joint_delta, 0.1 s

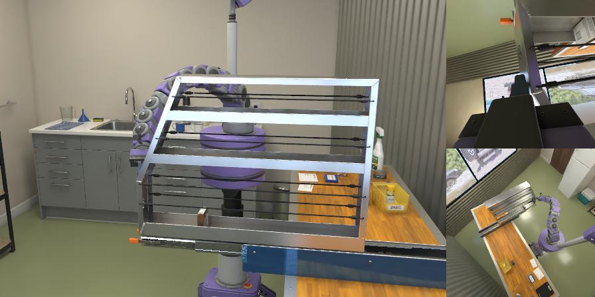R joints 103 20 16 17 -118 -11 -111, -214 -727 295, 21 -77 -61, 96 27 -1, 0. Torso joints 356. Base. Camera 400 -2164 800, -20 95 -25, 98 21 0

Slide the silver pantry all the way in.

R457493507513514503454501 B500500500
